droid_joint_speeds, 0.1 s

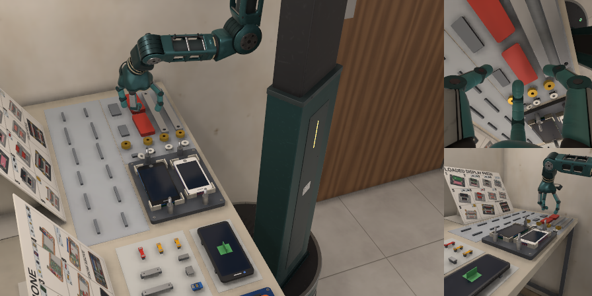R joints -59 -4 102 -35 -80 -118, 293 231 68, 0 -1 -100, -100 5 0, 68, tips 0 -58 153, 50 29 153, 9 -5 134. Torso joints 825. Base. Camera -661 1200 1030, 43 -64 -63, -82 -58 3

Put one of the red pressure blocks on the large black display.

[0.08, -0.02, -0.22, 0.01, 0.27, 0.06, 0.54, 0.000, 0.000, 0.000, 0.000, 0.000, 0.000, 0.000, 0.000, 0.000, 0.000, 0.000, 0.000, 0.00]
